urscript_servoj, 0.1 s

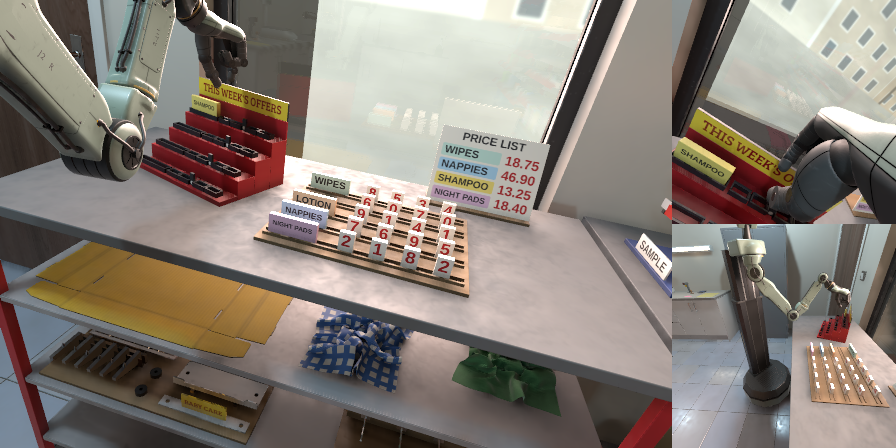R joints -49 33 114 -20 -98 18, 544 446 1092, 22 13 -97, 91 33 25, 12, tips 19 35 149, 20 78 150, 8 53 85, -13 48 79. Torso joints 624. Base. Camera 173 -541 1269, 55 70 -46, 82 -56 14
servoj([-0.8546, 0.5751, 1.9863, -0.3516, -1.7063, 0.3068])
rq_move(229)
set_thumb([0.019, 0.035, 0.149])
set_index([0.020, 0.078, 0.150])
set_middle([0.008, 0.053, 0.085])
set_ring([-0.013, 0.048, 0.079])
set_torso([0.624])
set_base([0.000, 0.000, 0.0000])

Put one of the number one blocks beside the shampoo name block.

servoj([-0.7400, 0.5277, 2.0692, -0.2485, -1.7114, 0.2190])
rq_move(228)
set_thumb([0.020, 0.035, 0.149])
set_middle([0.008, 0.053, 0.088])
set_base([0.000, 0.000, 0.0005])
